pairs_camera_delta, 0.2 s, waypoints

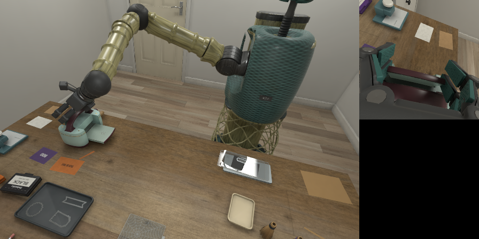R -454 -37 755, -76 37 53, 24 -60 76, 92. Camera 1370, 5 -78 -62

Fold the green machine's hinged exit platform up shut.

position x=+2 y=+2 z=-1 rotation rx=-0.4 ry=+0.1 rz=+0.0 grip=-4
